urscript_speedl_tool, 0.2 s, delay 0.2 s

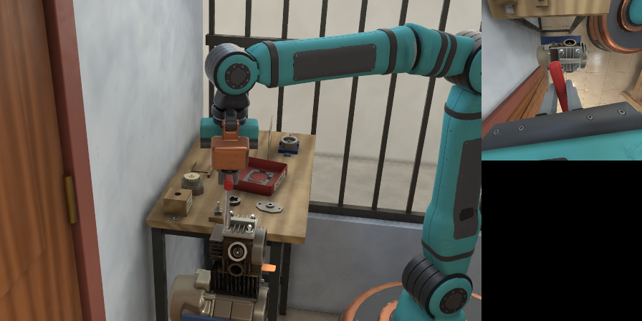R -13 487 964, -1 100 0, 100 1 3, 18. Base. Camera 712, 1 42 91, 100 -3 0

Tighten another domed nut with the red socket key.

speedl(in_tool([0.000, 0.000, -0.003, 0.01, 0.01, -1.59]), a=5)
rq_move(255)
set_base([0.000, 0.000, 0.00])
